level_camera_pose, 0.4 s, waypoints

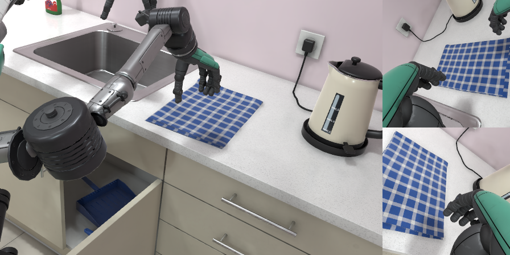R 54 428 877, 3 100 2, 70 -3 71, 67, tips 15 5 125, 21 88 126, 4 87 125, -12 87 122, -27 90 109. L -121 311 1029, 0 100 0, -97 0 -24, 96, tips 15 12 123, 21 -106 124, 4 -106 125, -13 -107 122, -28 -104 102. Camera 1485, 6 51 86, 99 -13 0
R514607469503600502570497571067t500500500i500500500m500500500r500500500l500500500 L470578507500600500403500476096t500500500i500500500m500500500r500500500l500500500

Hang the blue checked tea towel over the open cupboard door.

R515621482503600503560495580062t500502500i500498500m500499500
